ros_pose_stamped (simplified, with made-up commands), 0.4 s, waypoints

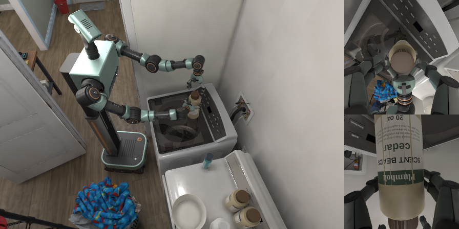R 681 48 179, 40 81 -42, -91 41 -7, 82, tips 0 -51 145, 12 49 146, -12 47 146. L 682 69 293, 4 -6 -100, 86 -51 7, 82, tips 0 50 146, 12 -50 147, -12 -50 147. Camera 575 -887 1320, -4 58 -82, 100 8 1
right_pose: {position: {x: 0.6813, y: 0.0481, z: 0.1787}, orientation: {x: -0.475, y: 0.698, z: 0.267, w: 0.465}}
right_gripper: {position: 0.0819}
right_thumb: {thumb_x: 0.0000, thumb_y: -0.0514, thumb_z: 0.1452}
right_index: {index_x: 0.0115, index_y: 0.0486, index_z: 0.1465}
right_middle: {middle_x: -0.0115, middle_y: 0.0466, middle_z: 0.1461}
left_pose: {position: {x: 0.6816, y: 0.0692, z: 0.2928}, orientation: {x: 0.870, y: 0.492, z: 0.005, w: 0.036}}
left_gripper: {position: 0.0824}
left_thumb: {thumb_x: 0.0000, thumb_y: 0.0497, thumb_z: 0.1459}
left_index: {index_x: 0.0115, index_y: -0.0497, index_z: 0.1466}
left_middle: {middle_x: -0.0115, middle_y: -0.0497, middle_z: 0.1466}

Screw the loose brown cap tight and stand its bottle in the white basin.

right_pose: {position: {x: 0.6812, y: 0.0483, z: 0.1792}, orientation: {x: -0.475, y: 0.697, z: 0.267, w: 0.465}}
right_gripper: {position: 0.0671}
right_thumb: {thumb_x: 0.0000, thumb_y: -0.0131, thumb_z: 0.1384}
right_index: {index_x: 0.0115, index_y: 0.0183, index_z: 0.1425}
right_middle: {middle_x: -0.0115, middle_y: 0.0153, middle_z: 0.1411}
left_pose: {position: {x: 0.6820, y: 0.0598, z: 0.2583}, orientation: {x: 0.869, y: 0.492, z: -0.010, w: 0.056}}
left_gripper: {position: 0.0736}
left_thumb: {thumb_x: 0.0000, thumb_y: 0.0471, thumb_z: 0.1460}
left_index: {index_x: 0.0115, index_y: -0.0422, index_z: 0.1466}
left_middle: {middle_x: -0.0115, middle_y: -0.0422, middle_z: 0.1466}
